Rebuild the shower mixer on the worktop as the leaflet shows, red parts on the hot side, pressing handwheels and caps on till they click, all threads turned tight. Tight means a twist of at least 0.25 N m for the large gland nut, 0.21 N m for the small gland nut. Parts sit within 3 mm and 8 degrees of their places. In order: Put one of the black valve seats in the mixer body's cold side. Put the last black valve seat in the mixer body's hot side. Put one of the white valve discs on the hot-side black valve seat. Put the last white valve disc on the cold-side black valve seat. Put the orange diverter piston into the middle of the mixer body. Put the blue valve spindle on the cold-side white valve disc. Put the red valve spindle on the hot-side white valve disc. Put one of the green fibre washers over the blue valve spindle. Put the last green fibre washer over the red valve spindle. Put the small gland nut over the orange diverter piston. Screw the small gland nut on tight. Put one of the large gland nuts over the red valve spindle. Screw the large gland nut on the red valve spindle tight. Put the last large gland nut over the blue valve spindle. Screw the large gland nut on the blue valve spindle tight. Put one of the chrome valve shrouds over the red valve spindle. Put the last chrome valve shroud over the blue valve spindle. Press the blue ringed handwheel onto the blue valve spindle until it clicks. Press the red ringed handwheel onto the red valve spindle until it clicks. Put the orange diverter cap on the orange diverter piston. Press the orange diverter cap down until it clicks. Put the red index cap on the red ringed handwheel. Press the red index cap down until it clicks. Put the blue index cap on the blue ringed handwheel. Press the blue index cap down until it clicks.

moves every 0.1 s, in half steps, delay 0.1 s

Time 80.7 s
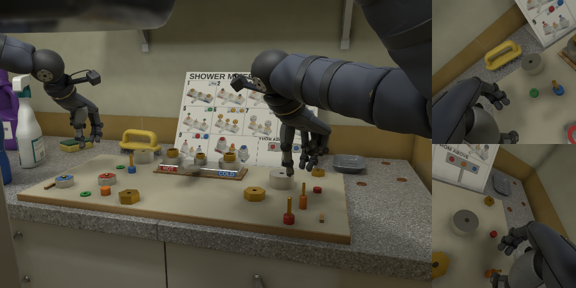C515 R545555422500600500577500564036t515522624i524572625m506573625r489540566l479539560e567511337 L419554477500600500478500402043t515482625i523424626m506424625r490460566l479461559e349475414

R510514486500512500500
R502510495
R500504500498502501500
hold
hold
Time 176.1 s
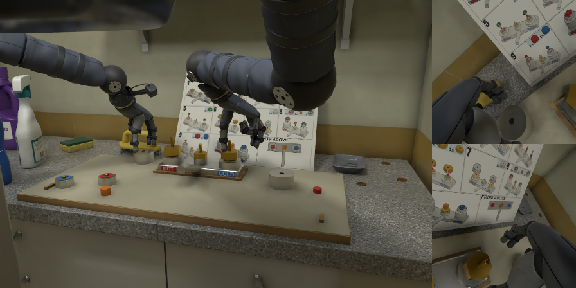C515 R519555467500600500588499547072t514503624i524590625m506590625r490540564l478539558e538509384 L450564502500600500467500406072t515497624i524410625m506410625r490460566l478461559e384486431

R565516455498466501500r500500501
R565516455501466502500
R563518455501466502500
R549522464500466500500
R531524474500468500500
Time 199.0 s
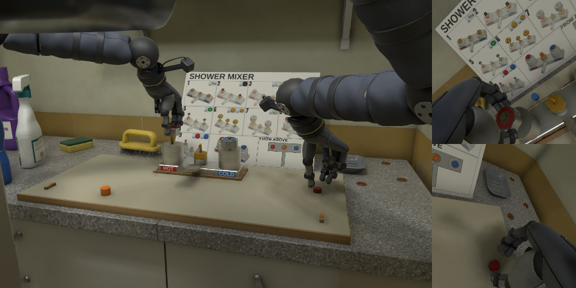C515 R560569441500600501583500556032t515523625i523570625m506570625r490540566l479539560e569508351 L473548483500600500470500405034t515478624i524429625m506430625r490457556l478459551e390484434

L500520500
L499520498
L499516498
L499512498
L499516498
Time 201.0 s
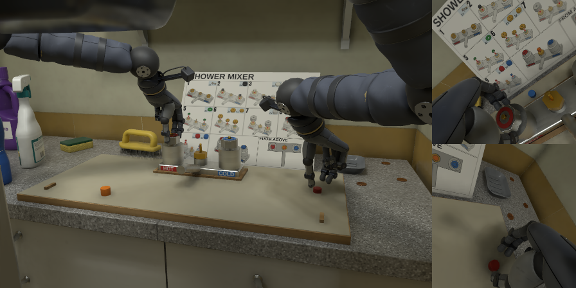C515 R560568441500600501583500556032t515523625i523570625m506570625r490540566l479539560e569508351 L473552483500600500470500405043t515484624i524425625m505425624r490457556l478459551e391486433

L493450492500502500500t500504500i500494500m501493501r500502507l501502506
L485442480500504500500m500499501r500501504
L467468458500506500500r500499503l500500503e452482495
L452506438498506501500m500502500r500500502l500500502e439496483
L445532430498504501500r500500502e437510471
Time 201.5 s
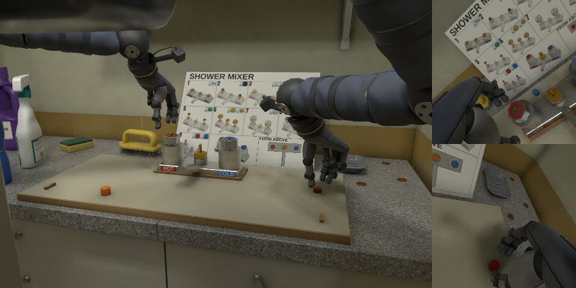C515 R560569441500600501583500556032t515523625i523570625m506570625r490540566l479539560e569508351 L468542477500600500467500406057t515489624i524417625m506417625r490458563l478460558e384481433

L445540432500504500500e440514466
L448542433500506500500r500501501l501500501
L447544431498506501500r500501501
L447542431498504501500
L447542431500504500500
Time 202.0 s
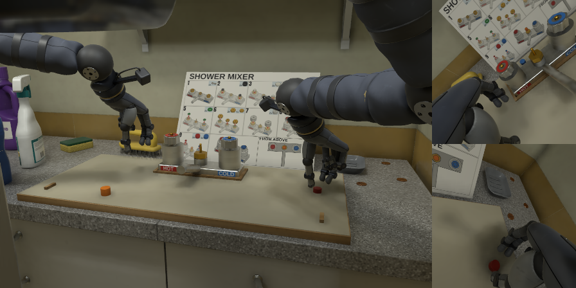C515 R560569441500600501583500556032t515523625i523570625m506570625r490540566l479539560e569508351 L453553458500600500463500407056t515489624i524417625m506418625r490460566l479461560e367484424

L447544431500506500500e450504460
L448544435500506500500e455500462
L460542450500504500500
L474538467498504501500
L487526486
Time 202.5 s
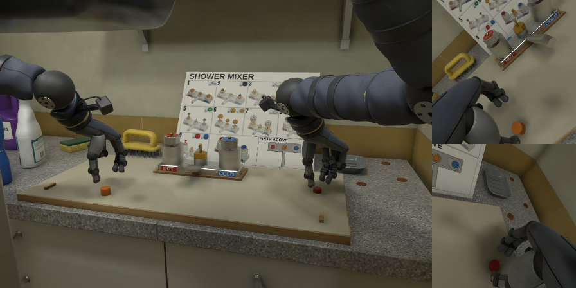C515 R560568441500600501583500556032t515523625i523570625m506570625r490540566l479539560e569508351 L440565442500600500459500409056t515489624i524417625m506418625r490460566l479461560e355486413

L497514497500502500500
L500506500
hold
hold
L500500500t500495500i500505500m500504500
L503502501m500505500
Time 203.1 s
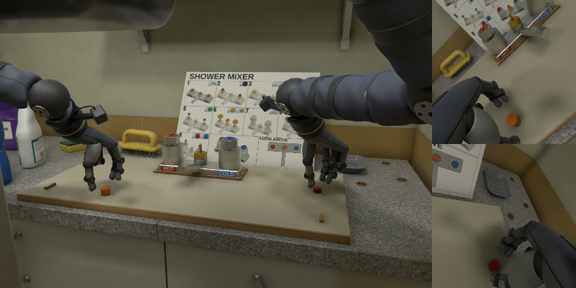C515 R560569441500600501583500556032t515523625i523570625m506570625r490540566l479539560e569508351 L439568441500600500457500409056t515489624i524418625m506418625r490460566l479461560e354487411

L503506501t500495500i500505500m500505500
L502510499t500496500i500505500m500505500
L499512498t500496500i500505500m500505500
L500512500t500496500i500505500m500505500
L500512500t500496500i500505500m500505500
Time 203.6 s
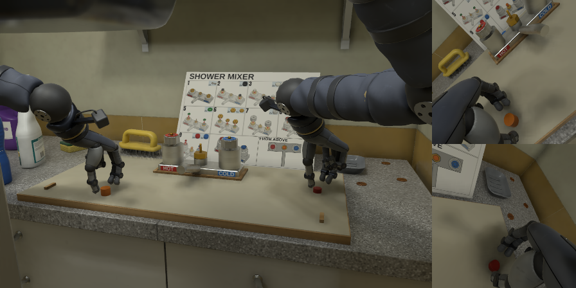C515 R560569441500600501583500556032t515523625i523570625m506570625r490540566l479539560e569508351 L439570441500600500458500409040t515482624i524426625m506427625r490460566l479461560e355488411

L500512500t500497500i500505500m500505500
L500510500t500496500i500505500m500505500
L500508500t500496500i500505500m500505500
Lt500496500i500505500m500505500
L500502500t500496500i500505500m500505500
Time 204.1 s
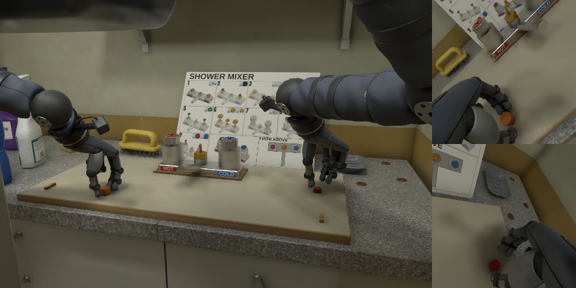C515 R560569441500600501583500556032t515523625i523570625m506570625r490540566l479539560e569508351 L439573441500600500458500409026t515476624i524434625m506435625r490460566l479461560e356490411

Lt500496500i500505500m500505500
Lt500496500i500505500m500505500
Lt500496500i500505500m500505500
Lt500501500i500505500m501500500
Lt500499500i500502500m500501499
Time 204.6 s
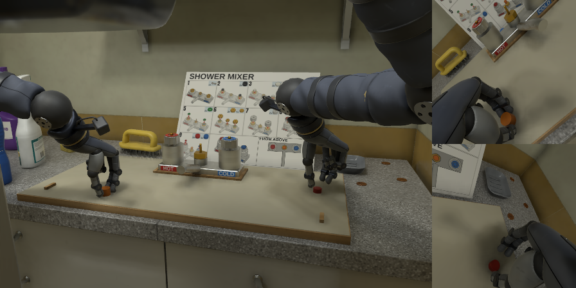C515 R560569441500600501583500556032t515523625i523570625m506570625r490540566l479539560e569508351 L439573441500600500458500409016t515472625i524442626m506441626r490460566l479461560e356490411

Lt500494498i499501499m500503498
L502490499t501489497i499502498m500505498r500500497l500500497
L505476502t501491498i499502499m500504499
L515464512i499504499m500505499r500500497
L531456523500502500500r500500497l501500498e515486526
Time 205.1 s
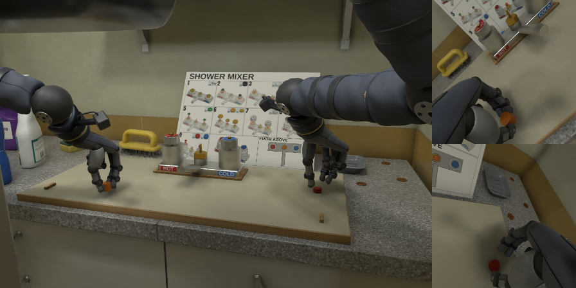C515 R560569441500600501583500556032t515523625i523570625m506570625r490540566l479539560e569508351 L440569441500600500458500409014t515470624i524442625m507441626r490460563l479461557e355489411

L555458536l501499498e538492542
L574464551500504500500r500500497l501499498
L584468560r500500497l500500498
L586470561500502500500
L586470560500502500500t500492498m499504498r500499498l500500498
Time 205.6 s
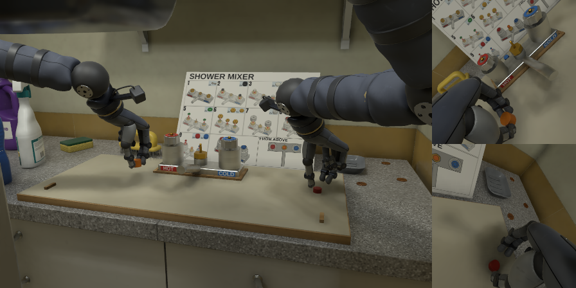C515 R560569441500600501583500556032t515523625i523570625m506570625r490540566l479539560e569508351 L458559454500600500455500411014t516471624i524442625m507441626r490460559l479460554e367488422

L583470558500502500500l500499498e580490542
L583470558500502500500e581484540
L583470558502502499500r499499499l500499499e583486533
L580474555502504499500t500490498m500505498l500499499
L572480550t501489497i499505498r500499499
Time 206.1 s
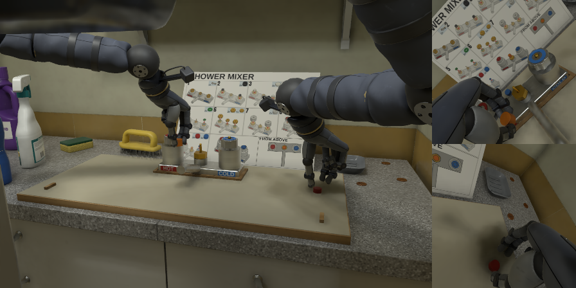C515 R560569441500600501583500556032t515523625i523570625m506570625r490540566l479539560e569508351 L481551470500600500453500412014t515471624i524442625m506442625r490459557l478459552e389486433

L555492538500502500500r500499499
L539502527r500499499
L518508515501502497500m500506497
L506508504t500493499i499504499m500504498
L497506499
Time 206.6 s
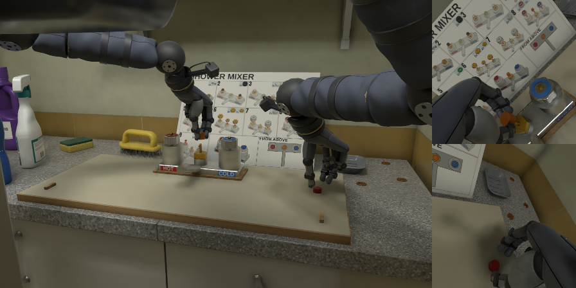C515 R560569441500600501583500556032t515523625i523570625m506570625r490540566l479539560e569508351 L493551478500600500451500413013t515470624i524442625m506442625r490457556l478458551e404485435

L499502498500500500500
Lt500492498
hold
hold
L498502501
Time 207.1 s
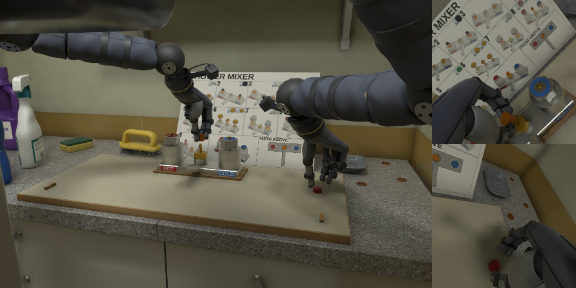C515 R560569441500600501583500556032t515523625i523570625m506570625r490540566l479539560e569508351 L493551478500600500451500413014t515471624i524442625m506442625r490457556l478458551e404485435

L499504503
L499508503
L500510500
L500514500
L502514499
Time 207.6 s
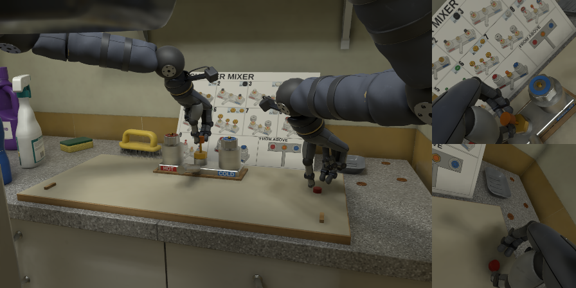C515 R560569441500600501583500556032t515523625i523570625m506570625r490540566l479539560e569508351 L492553478500600500451500413014t515471624i524442625m506442625r490457556l478458551e404486434

L500510500
L500506500
hold
hold
hold
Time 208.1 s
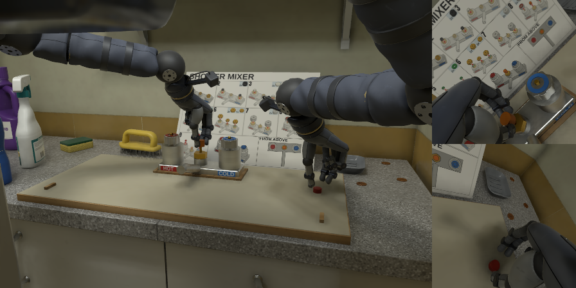C515 R560569441500600501583500556032t515523625i523570625m506570625r490540566l479539560e569508351 L493555478500600500451500413014t515471624i524442625m506441625r490457556l478458551e405487434

L499502498t500496499i500502499m500502499
Lt501500500i500501500m500501500
L500502500t500501500i500498500m500499500
Lt500503500i500497500m500497500
Lt500504500i500496500m500496500
L499498498t500507500i500490500m500490500r500501502l500501501
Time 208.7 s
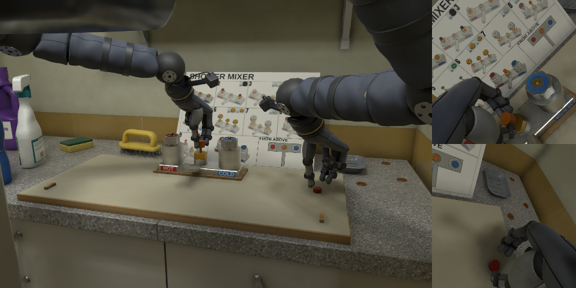C515 R560569441500600501583500556032t515523625i523570625m506570625r490540566l479539560e569508351 L493556478500600500451500413018t515473625i524440625m506440626r490457556l478458551e405487434

L499484498t500505500i500490500m500490500r500503503l501503503
L499472503t500502500r500502506l501502505
L503472509r500501504e501480510
L510480516r500500503l500500502
L514490523r500500502l500500502
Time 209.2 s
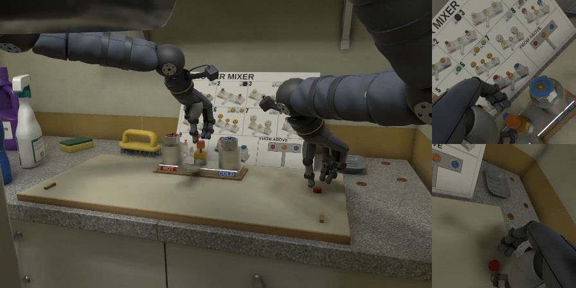C515 R560569441500600501583500556032t515523625i523570625m506570625r490540566l479539560e569508351 L493551479500600500451500413034t515478625i524429625m506429626r490460561l479461555e405485435

L513500525r500500502
L508510516r500500502l500500502
L504518505r500500502
L497522499r500500502l501500502
L496526499
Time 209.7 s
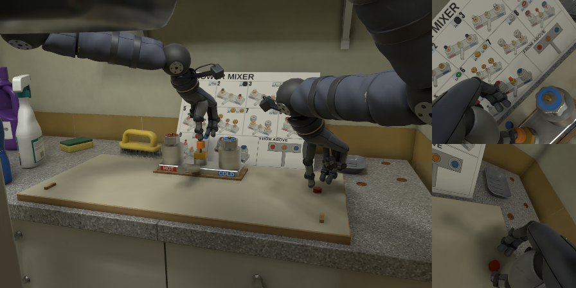C515 R560569441500600501583500556032t515523625i523570625m506570625r490540566l479539560e569508351 L496552483500600500451500413035t514479625i524429625m506428626r490460564l478461558e409485435

L497534499t501499500
L496538501
L496538501
hold
Lt502498501
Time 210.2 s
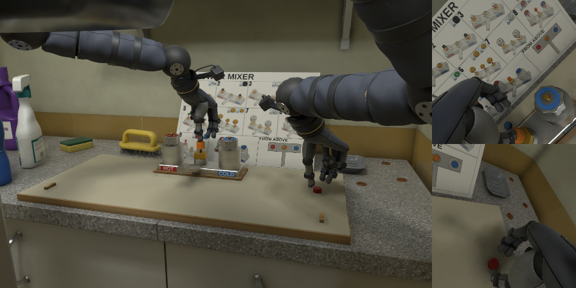C515 R560568440500600501583499556032t515523625i523570625m506570625r490540566l479539560e569508351 L496553483500600499451500413035t513479624i524429625m506428626r490460566l479461559e410485435

Lt503498501
R502504506t500506499i500497500m500496500 L494534502t503497501
R503516508498500501500i500496500 L494522502t504497501
R503528508t500505500i500496500m500496500 L494508502
R500528506t500503500i500496500m500496500 L496494501
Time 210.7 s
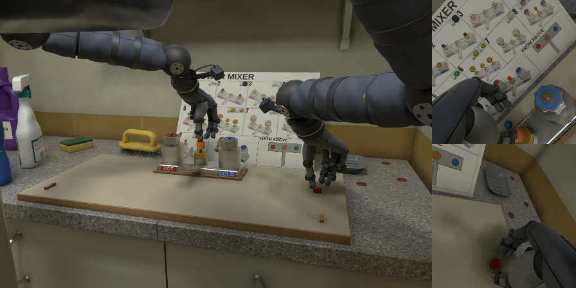C515 R560570440500600500583500556023t515528624i523567625m506566625r490540566l479539560e568509351 L495552483500600499451499413033t515477624i524429625m506428626r490460566l479461559e410485435

R499518503t500503500i500496500m500496500 L498482501
R499508498t500503500i500496500m500496500 L498468501504498499500t501500500e490482508
Rt501504500i500496500m500496500 L492464501502496499500t498501500
R501508497t501504500i500495500m500496500 L469470508500494500500t498502500
Rt500505500i500495500m500495500 L443478519500492500500
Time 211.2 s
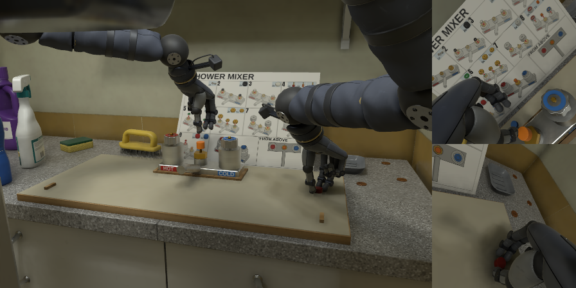C515 R560573441500600501583500556015t515531624i524561625m506561625r490540566l479539560e567509352 L494546483500600500453500412033t516477625i524429625m506428626r490460566l479461559e407482436

Rt500500499i500495500m500501500 L422490526500490500500
Ri500495500 L412504528500490500500e434492497
Rt500503500i500499500m500499500 L410512527498490501500e432490493
R499506498t501508499i500499499m500496499r500500499l500500499 L410510527498490501500
R499498496498496501500t501513497i499497498m500494498r500500497l500500497 L410510527500490500500
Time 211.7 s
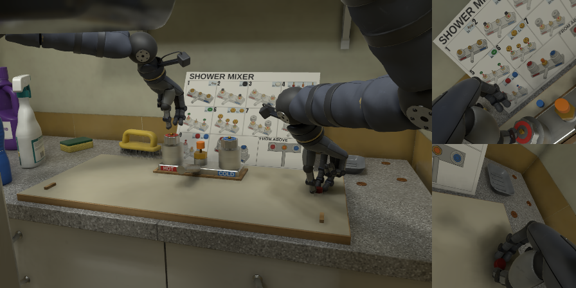C515 R560573441500600501583500556013t515530625i524557626m506560626r490540566l479539560e567510352 L471545490500600500461500408034t515478625i524429625m506428626r490460566l479461559e391480436

R499484498498492501500t502514496i499495498m500494497l501500497 L408512527500492500500
R499460503500484500500r500500497 L408512527500492500500
R491440505500476500500t501512497i499494498m500493497r500500497l501501498 L408510527500490500500e451488485
R469434515500474500500l501501498 L409510525500490500500e452486484
R444436528500474500500r500500497l500500498 L410510527501490502500e459490484
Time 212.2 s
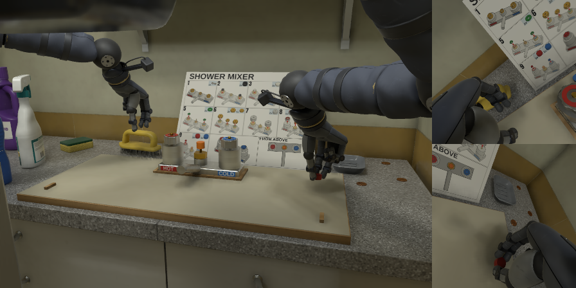C515 R558563442500600500574500567011t515532624i524557625m507560625r490540561l479540556e571506350 L446548498500600500470500405034t515478625i524429625m506428626r490460566l479461559e375478431

R422450539500474500500l500500498 L421516523500490500500e467496484
R412466545500474500500r500501497l500500498 L437520519500490500500
R406474547500472500500e469506557 L460524512
R408474546500472500500r500501498l500501498e467502560 L483520506500496500500
R410474545500474500500e461502560 L496510501
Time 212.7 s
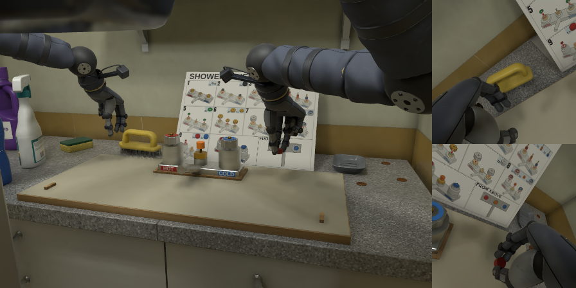C515 R536552453501600500554500584011t515532625i524557625m507559625r490541558l479540553e567506362 L429553502500600500477500403034t515478625i524429625m506428626r490460566l479461559e367477428

R410474545501474502500e457500559
R408474546501474502500r499501499l500501499
R408474546500474500500
R408472546500474500500
R407472544500474500500r500502499
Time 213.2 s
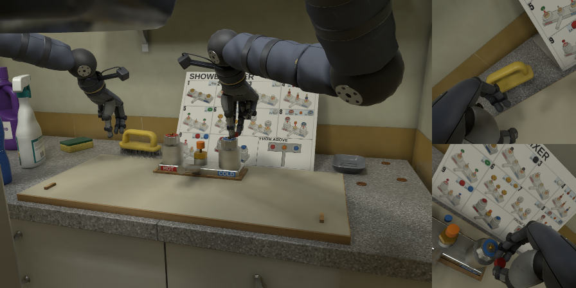C515 R511545466500600500532500595011t515532625i524557625m507559625r490542556l478542551e555506378 L429554503500600500478500402034t515478625i524429625m506428626r490460566l479461559e367478427

R409474544501474502500e449482555
R410474545501474502500e449476555
R408474546500474500500
R409476544500472500500
R418494538503472501500
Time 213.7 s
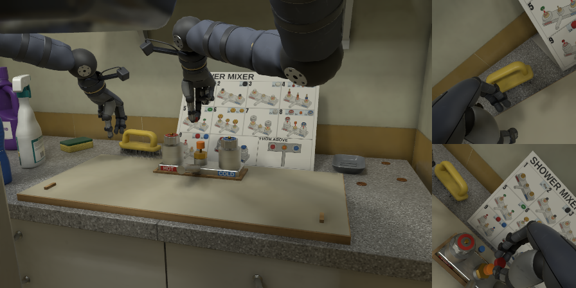C515 R486538478501600499508501600011t515532625i524557625m507559625r490543556l478542551e540500393 L429554503500600500478500402034t515478625i524429625m506428626r490460566l479461559e367478427

R433516533503474501500
R460534520501474502500
R485540507501476502500
R500532500501484502500 L502500499
R504518499500492500500
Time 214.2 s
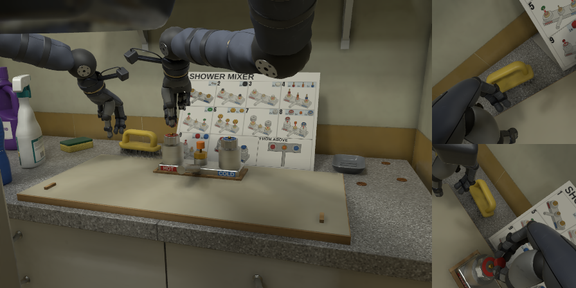C515 R473544484500600499484501599011t515532625i524557625m507559625r490543556l478542551e529498399 L429554503500600500478500402034t515478625i524429625m506428626r490460566l479461559e367478427

hold
hold
hold
R500500500
hold
R497502499503500501500
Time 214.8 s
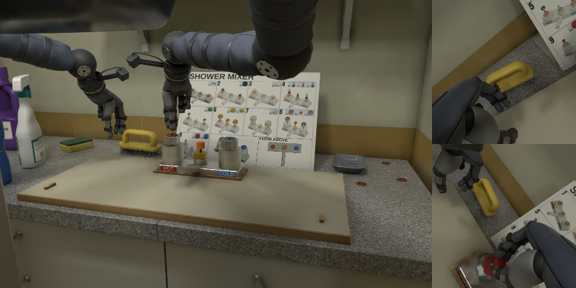C515 R473545484501600499482501598011t515532625i524557625m507559625r490543556l478542551e529498399 L429554503500600500478500402034t515478625i524429625m506428626r490460566l479461559e367478427

R493504498
R495502498
R497500499
R500504500
R500508500
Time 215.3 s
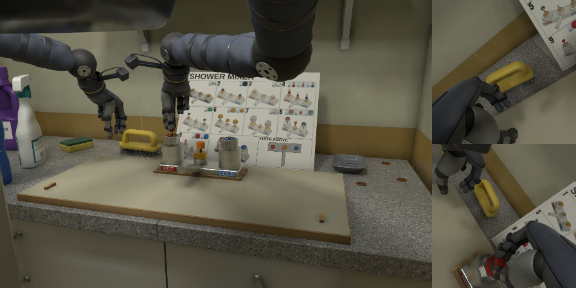C515 R472546484500600501482499598011t515532625i524557625m507559625r490543556l478542551e529499398 L429554503500600500478500403034t515478625i524429625m506428626r490460566l479461559e367478427

R500512500
R500514500
R499510498
R501508497
hold
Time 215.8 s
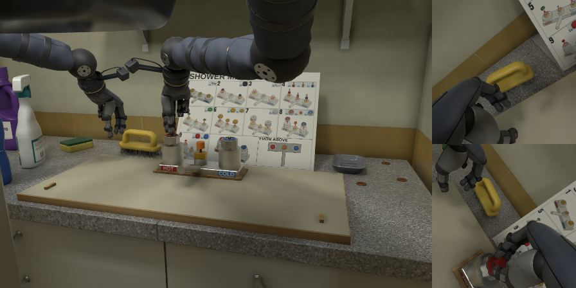C515 R472548484500600501481499598011t515532625i524557625m507560625r490543556l478542551e528499398 L429554502500600500478500403034t515478625i524429625m506428626r490460566l479461559e367478427

hold
R501496497
R501486497
R500484500
R500488500
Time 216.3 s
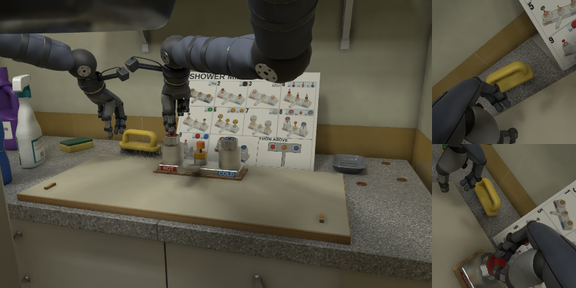C515 R472547484500600500481500598011t515532625i524557625m507559625r490543556l478542551e529499398 L429554503500600500478500402034t515478625i524429625m506428626r490460566l479461559e367478427

R500494500e506492504
hold
hold
hold
hold
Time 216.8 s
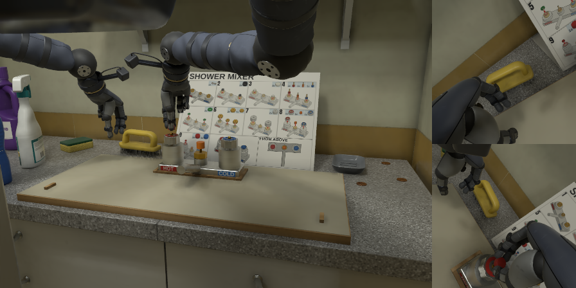C515 R472545484500600501481499598011t515532625i524557625m507559625r490543556l478542551e530498399 L429554503500600500478500403034t515478625i524429625m506428626r490460566l479461559e367478427

hold
R499498496
R498498494
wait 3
R500502500
R499504498498498501500
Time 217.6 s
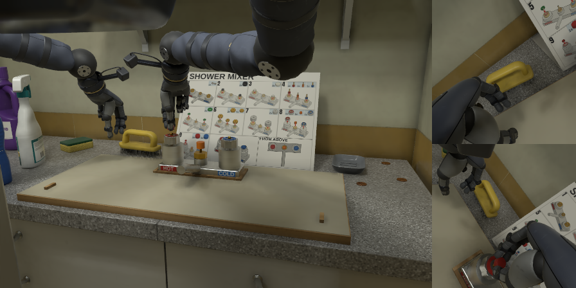C515 R472545484500600501482500598011t515532625i524557625m507559625r490543556l478542551e530498398 L429554503500600500478500402034t515478625i524429625m506428626r490460566l479461559e367478427

R499506498
R500508500500500500500t502512496i499496498m499493497
R500512500
R500514500
R500510500
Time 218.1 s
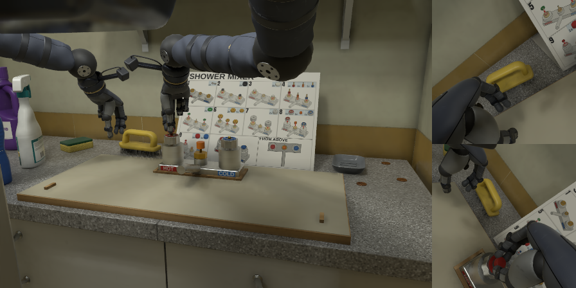C515 R472547483500600500481500598011t516533624i524557625m506559625r490543556l478542551e529499398 L429554503500600500478500403034t515478625i524429625m506428626r490460566l479461559e367478427

R500506500
hold
Rt499511497i499495499
hold
hold
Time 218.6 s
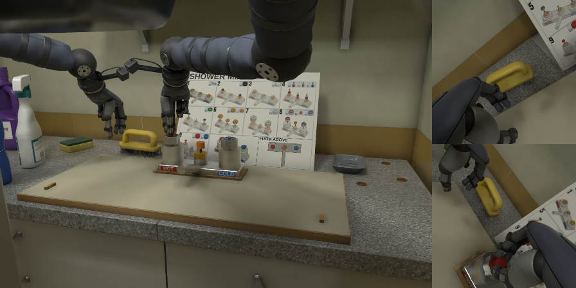C515 R472548484500600500481500598011t517533624i524558625m506559625r490543556l478542551e529499398 L429554502500600500478500402034t515478625i524429625m506428626r490460566l479461559e367478427

R501492497
R499478498
R500478500
R500488500
hold
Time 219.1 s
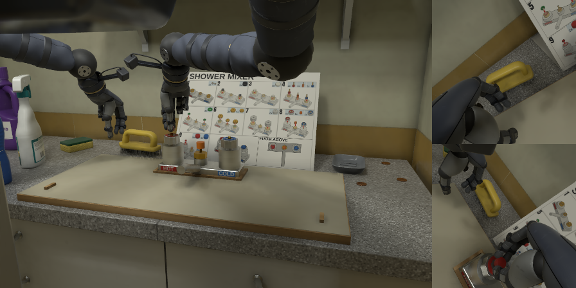C515 R472545484500600500481500598011t515532624i524557625m506559625r490543556l478542551e530498398 L429554503500600500478500403034t515478625i524429625m506428626r490460566l479461559e367478427

hold
hold
R503502501
R503504503
R503506501
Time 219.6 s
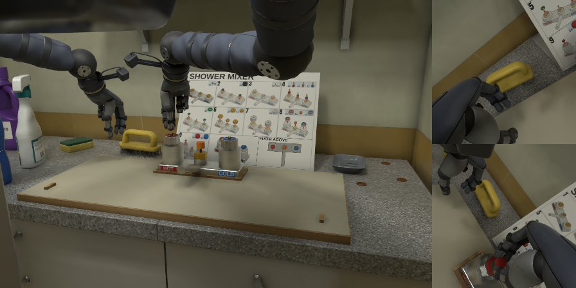C515 R472545484500600500481500598011t515532624i524557625m506559625r490543556l478542551e530498398 L429554503500600500478500403034t515478625i524429625m506428626r490460566l479461559e367478427

R500508500
R500514500
R500514500
R500510500
R501508497
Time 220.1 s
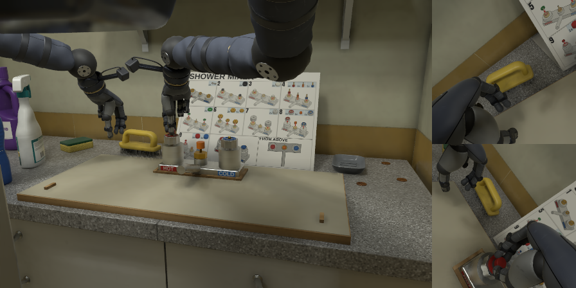C515 R472548484500600500481500598011t515532624i524557625m506559625r490543556l478542551e529499398 L429554503500600500478500402034t515478625i524429625m506428626r490460566l479461559e367478427

hold
hold
hold
hold
R500502500t500509498i499497499m500495498
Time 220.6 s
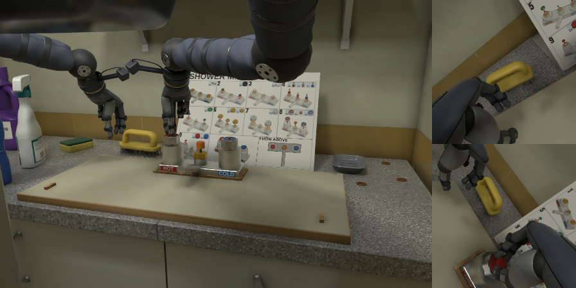C515 R472548484500600500481500598011t515532624i524556625m506559625r490543556l478542551e529499398 L429554503500600500478500402034t515478625i524429625m506428626r490460566l479461559e367478427

R500504500t500503499i500499499m500498499
Rt500499500i500501500m500501500
Rt500498500i500502500m500502500
Rt500497499i500504500m500504500
R500502500t500496499i500506500m500505500
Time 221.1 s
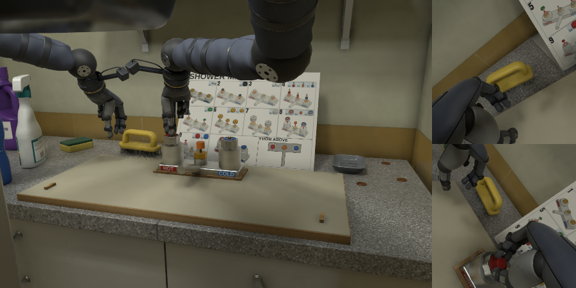C515 R472549484500600500481500598014t515530625i524557625m506560625r490543556l478542551e529499398 L429554502500600500478500403034t515478625i524429625m506428626r490460566l479461559e367478427

R501492502t500493500i501514501m500510501r500498504l500498504
R501480502t500496501i501515501m500511501l500499503
R499476509i500509500m500506500r500498507l501498505
R498480518i499501500m500501500r500500504l501500503
R498490524i499498500m500498500r500500504l500500503
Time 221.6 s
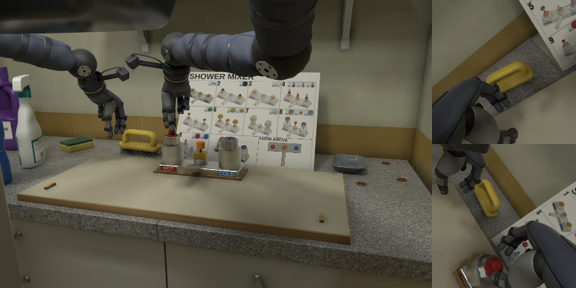C515 R472545485500600500481500598033t515524625i525572625m506572625r490541562l478540556e529498399 L429554503500600500478500403034t515478625i524429625m506428626r490460566l479461559e367478427

R498500524l500500502
R499510517i500499500r500500502
R500518506r500500502l501500501
R500524500l501500501
R501528497r500499501
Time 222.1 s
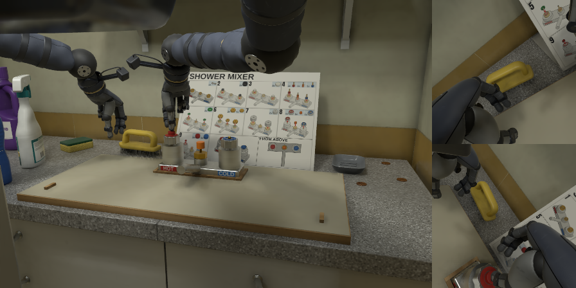C515 R472546490500600500481500598031t515524625i524570625m506570625r490541565l479540558e525496401 L429554503500600500478500402034t515478625i524429625m506428626r490460566l479461559e367478427

R503534497l500499501
R504538499t501499500
R504540501
hold
hold
